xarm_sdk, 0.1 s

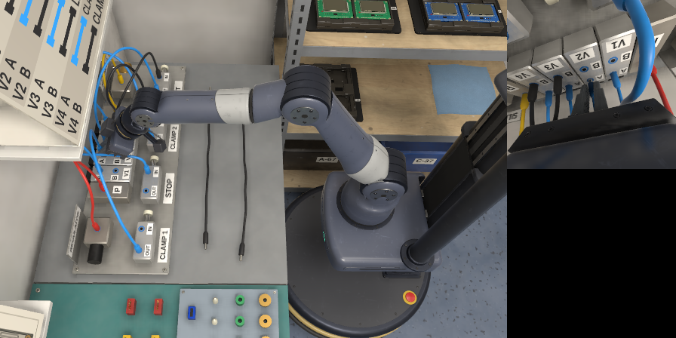R 751 -52 71, 61 0 -79, 1 100 0, 11. Base. Camera 426 545 1073, -4 -48 -88, -100 1 4
arm.set_servo_cartesian([750.6, -51.7, 71.4, 179.8, 37.4, 179.3])
arm.set_gripper_position(86)
base.move(0.0, 0.0, 0.0)

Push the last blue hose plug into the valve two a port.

arm.set_servo_cartesian([750.2, -52.4, 62.4, 179.9, 37.0, 179.3])
arm.set_gripper_position(1)
base.move(-0.1, 0.0, 0.0)
